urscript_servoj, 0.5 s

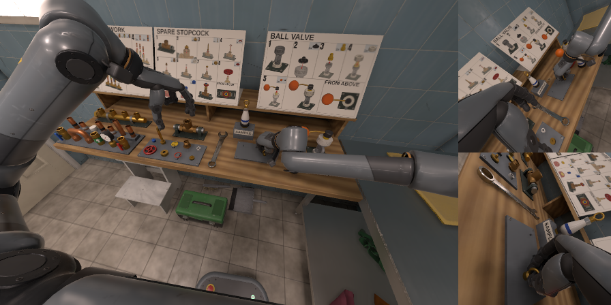R joints 74 62 -92 114 33 -43 45, 610 -86 32, 28 -20 -94, 70 71 6, 0, tips 16 41 123, 25 59 125, 6 54 124, -13 40 63. L joints 34 72 2 135 90 -91 27, 463 201 282, -1 0 -100, -83 56 0, 75, tips 17 -1 123, 28 -92 125, 6 -92 125, -13 -40 67. Torso joints 641. Camera 129 11 517, 68 9 -73, 13 -99 0
servoj([1.2879, 1.0867, -1.5994, 1.9875, 0.5796, -0.7491, 0.7935]) # right
rq_move(255) # right
set_thumb([0.016, 0.041, 0.123]) # right
set_index([0.025, 0.059, 0.125]) # right
set_middle([0.006, 0.054, 0.124]) # right
set_ring([-0.013, 0.040, 0.063]) # right
servoj([0.5970, 1.2647, 0.0419, 2.3619, 1.5676, -1.5851, 0.4683]) # left
rq_move(56) # left
set_thumb([0.017, -0.001, 0.123]) # left
set_index([0.028, -0.092, 0.125]) # left
set_middle([0.006, -0.092, 0.125]) # left
set_ring([-0.013, -0.040, 0.067]) # left
set_torso([0.641])

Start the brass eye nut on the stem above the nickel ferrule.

servoj([1.3439, 1.1228, -1.5787, 2.0303, 0.6690, -0.7775, 0.7524]) # right
set_thumb([0.018, 0.057, 0.116]) # right
set_index([0.023, 0.046, 0.120]) # right
set_middle([0.006, 0.042, 0.118]) # right
set_ring([-0.013, 0.041, 0.058]) # right
servoj([0.5749, 1.2492, 0.0358, 2.3810, 1.5417, -1.5556, 0.5163]) # left
rq_move(95) # left
set_thumb([0.017, -0.009, 0.123]) # left
set_index([0.028, -0.086, 0.125]) # left
set_middle([0.006, -0.086, 0.125]) # left
